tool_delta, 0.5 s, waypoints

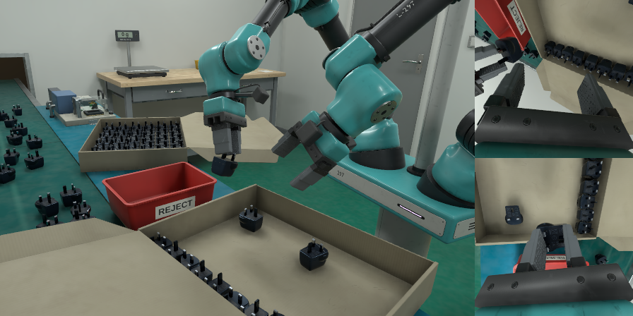R -14 247 737, 10 89 -45, -52 -34 -79, 27. L 109 248 646, -65 75 14, 33 44 -83, 78. Camera 464, 1 34 94, 100 -3 0

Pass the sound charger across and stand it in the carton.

R502500500501499499473 L503484531500497569500
